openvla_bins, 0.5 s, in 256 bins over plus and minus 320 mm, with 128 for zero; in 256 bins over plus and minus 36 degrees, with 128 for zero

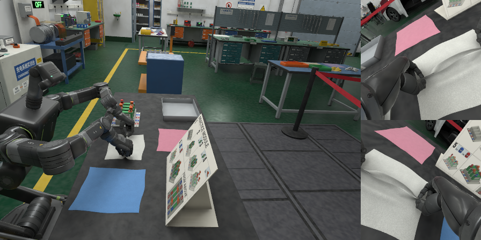R -283 180 1191, -12 81 58, 98 2 18, 0, tips 17 37 120, 18 53 119, 6 43 70, -10 40 62, -21 39 56. L -312 92 1366, -7 96 27, -98 -2 -17, 0, tips 17 -37 120, 18 -53 120, 6 -44 70, -9 -40 62, -21 -40 56. Base. Camera 1513, 8 -90 -44

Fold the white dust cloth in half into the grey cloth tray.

128 128 128 128 128 128 79 127 114 132 126 141 132 128 128 129 128 128 129 128 128 129 128 128 128 128 128 128 82 127 141 131 126 115 131 128 128 129 128 128 129 128 128 129 128 128 128
